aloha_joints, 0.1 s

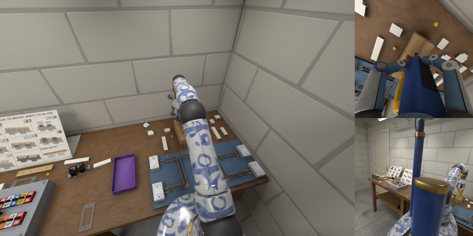R joints 1 55 -9 50 7 77 81, 673 -52 1024, -1 -2 -100, 2 -100 2, 32, tips 0 -17 143, 24 13 145, -26 8 145. Torso joints 593. Base. Camera 21 130 1624, 72 -18 -67, -25 -97 0
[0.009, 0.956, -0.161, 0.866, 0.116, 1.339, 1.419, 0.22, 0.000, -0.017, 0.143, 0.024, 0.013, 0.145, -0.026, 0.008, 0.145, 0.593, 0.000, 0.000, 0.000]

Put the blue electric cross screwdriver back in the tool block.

[0.007, 0.958, -0.162, 0.880, 0.116, 1.321, 1.418, 0.12, -0.001, -0.009, 0.139, -0.015, 0.003, 0.122, 0.017, 0.002, 0.120, 0.593, 0.000, 0.000, 0.000]
